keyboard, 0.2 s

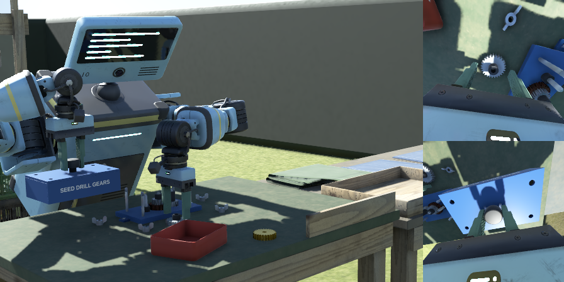R -357 311 1700, 0 100 2, -76 1 -65, 35. L -103 455 1763, 0 100 1, -66 0 75, 68. Base. Camera 490, 0 15 99, 100 2 0

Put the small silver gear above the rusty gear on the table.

R> x10 L> a3 r37 w7 x12
